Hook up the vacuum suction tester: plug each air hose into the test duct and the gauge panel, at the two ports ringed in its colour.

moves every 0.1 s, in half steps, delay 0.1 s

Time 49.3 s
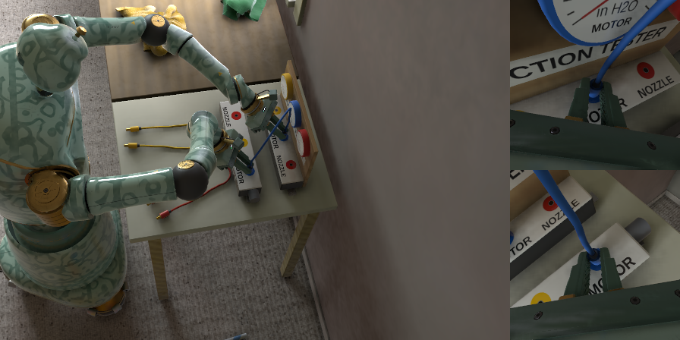C562 R534899461567572481473500404015e491821411 L560899493574561470463499407015e459846545

hold
hold
R500492498500502498520 L498494498500500498520
hold
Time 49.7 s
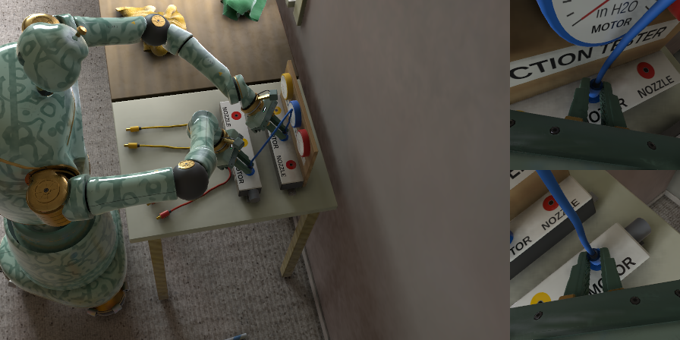C562 R534899461567572481473499404015e491821411 L560899493573561470463499407015e459845544

R496498498498500500500
hold
R496500500500500502500 L498502502500500502500
R480496505502498508500 L480496509504496508500
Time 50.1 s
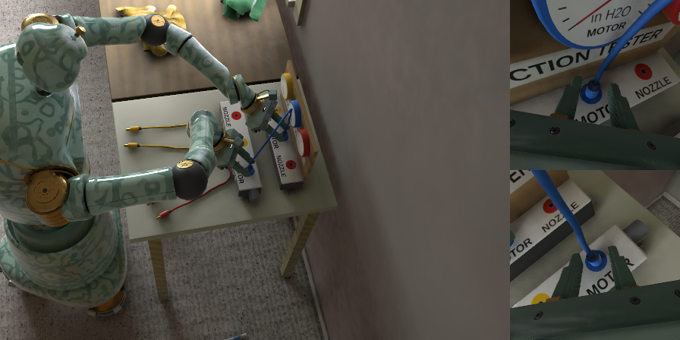C562 R534898461567572480472499404035e491820411 L560898493574560470463499407035e459845544

R462492511505496518500 L457492521506492516500e493472532
R441488518507492526500 L437486534507488524500
R431486520507492532500 L421484546509486530500
R425488522507492536500 L411484551511486532500
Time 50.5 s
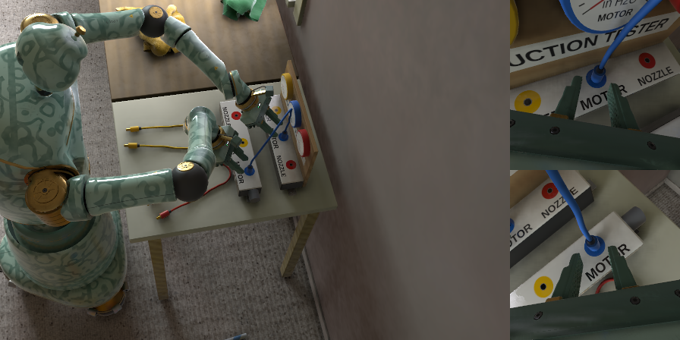C562 R529897462561578483474500403035e491818409 L555897496570567474466499406035e458840550

R425488522509492538500 L404482557509484534500
R423490522509490538500 L402482557507484534500
R423492522507490538500 L402482557507484534500e469448547
R423494524505490538500 L400484555507486534500
